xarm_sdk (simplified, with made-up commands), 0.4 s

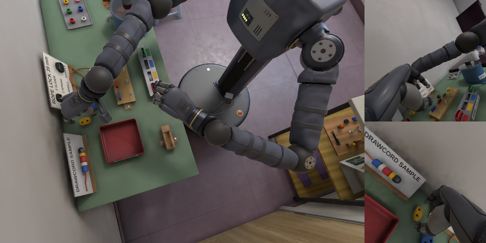R 774 -47 40, -1 0 -100, 98 -19 -1, 33, tips 15 14 124, 15 80 126, 6 44 74, -10 40 66, -21 39 59. L 522 43 175, 11 -73 -67, -39 59 -71, 16, tips 15 -25 124, 15 -68 125, 6 -44 74, -10 -40 66, -21 -39 59. Base. Camera 708 272 812, -28 -16 -95, -82 55 15
right.set_servo_cartesian([774.4, -47.0, 39.8, -179.5, -0.2, 78.9])
right.set_gripper_position(293)
right.move_thumb(14.8, 13.8, 124.4)
right.move_index(15.0, 79.8, 125.5)
right.move_middle(6.0, 44.0, 74.0)
right.move_ring(-9.8, 39.8, 65.9)
right.move_little(-21.0, 39.1, 59.3)
left.set_servo_cartesian([521.7, 43.2, 175.1, -133.4, -12.6, -159.4])
left.set_gripper_position(140)
left.move_thumb(14.7, -25.0, 124.0)
left.move_index(15.1, -68.1, 125.5)
left.move_middle(6.5, -43.6, 74.3)
left.move_ring(-9.9, -40.1, 66.0)
left.move_little(-21.3, -39.1, 59.3)
base.move(0.0, 0.0, 0.0)

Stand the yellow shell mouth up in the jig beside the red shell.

right.set_servo_cartesian([775.0, -48.0, 35.8, -179.9, -0.2, 78.8])
right.set_gripper_position(294)
right.move_thumb(15.0, 14.2, 124.4)
right.move_index(15.2, 80.0, 125.5)
right.move_middle(5.8, 44.0, 73.5)
right.move_ring(-9.8, 39.8, 65.7)
right.move_little(-21.1, 39.1, 59.1)
left.set_servo_cartesian([521.6, 42.6, 175.1, -133.4, -12.6, -159.4])
left.set_gripper_position(136)
left.move_thumb(14.6, -25.0, 124.0)
left.move_index(14.6, -68.3, 125.7)
left.move_middle(5.7, -43.7, 74.8)
left.move_ring(-9.9, -40.2, 65.9)
left.move_little(-21.3, -38.3, 58.8)
